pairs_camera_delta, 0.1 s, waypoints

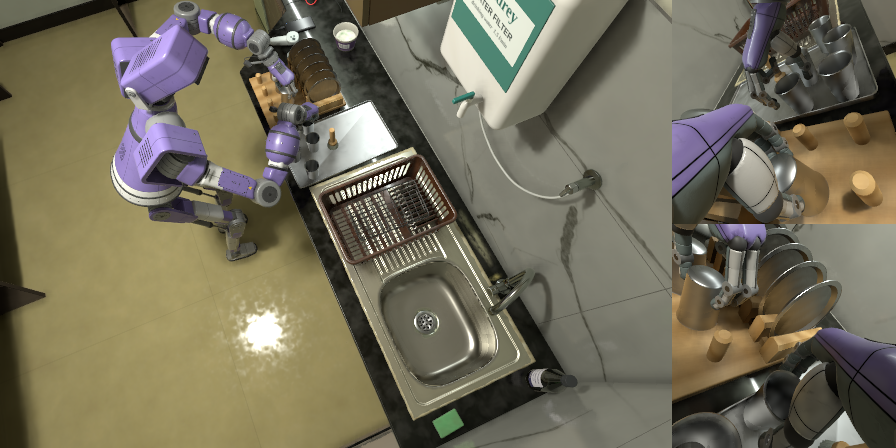R -114 -407 1627, 2 35 94, 53 -79 29, 68, tips 15 5 125, 24 88 126, 6 88 125, -10 41 66. L -206 -543 1669, 5 34 94, -79 -56 24, 40, tips 15 -17 124, 24 -72 125, 6 -73 125, -10 -43 56. Base. Camera 2293, -2 -35 -94

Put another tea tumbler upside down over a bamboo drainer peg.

R: position x=+0 y=+0 z=+0 grip=-2 thumb thumb_x=+0 thumb_y=+2 thumb_z=+0 index index_x=+0 index_y=-2 index_z=+0 middle middle_x=+0 middle_y=-3 middle_z=+0 ring ring_x=+0 ring_y=+0 ring_z=+0 | L: position x=+0 y=+0 z=+0 grip=-14 thumb thumb_x=+0 thumb_y=-11 thumb_z=-1 index index_x=-1 index_y=+6 index_z=-1 middle middle_x=+0 middle_y=+5 middle_z=-1 ring ring_x=+0 ring_y=+1 ring_z=+0 | base forward=+0 left=+0 turn_left=+0.0
